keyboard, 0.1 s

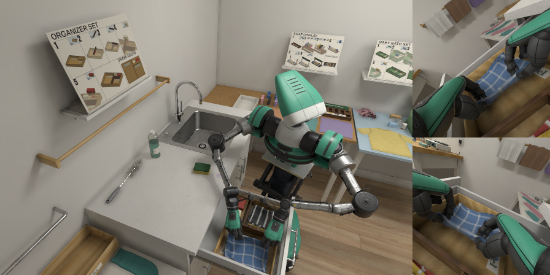R 185 1116 687, 32 93 -20, -25 -12 -96, 0, tips 17 43 122, 23 58 125, 7 56 124, -10 43 56, -22 42 51. L 298 1112 644, -13 99 -7, 49 13 86, 0, tips 17 -43 123, 23 -58 125, 7 -56 124, -11 -43 56, -22 -42 51. Base. Camera 1164, 1 59 81, 100 -1 0

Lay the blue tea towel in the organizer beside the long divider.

R> d1 f1 w1 i1 L> d1 f1 w3 i1
